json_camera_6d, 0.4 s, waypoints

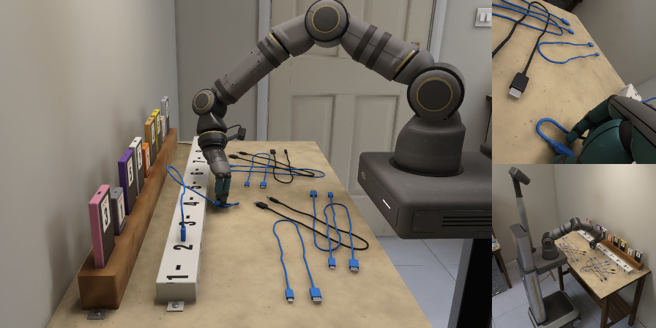R -56 79 1012, -5 95 32, 24 32 -92, 10, tips 13 24 104, 13 55 105, 5 37 63. Base. Camera 1243, 1 -95 -33
{"arm": {"position": [-0.056, 0.079, 1.012], "rotation": [0.970, -0.024, 0.240, 0.235, 0.320, -0.918], "gripper": 0.010, "thumb": [0.013, 0.024, 0.104], "index": [0.013, 0.055, 0.105], "middle": [0.005, 0.037, 0.063]}, "base": [0.000, 0.000, 0.000]}

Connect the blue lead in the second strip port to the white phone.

{"arm": {"position": [-0.055, 0.084, 1.014], "rotation": [0.970, -0.017, 0.243, 0.236, 0.321, -0.917], "gripper": 0.010, "thumb": [0.013, 0.023, 0.104], "index": [0.013, 0.055, 0.105], "middle": [0.005, 0.037, 0.063]}, "base": [0.000, 0.000, 0.000]}
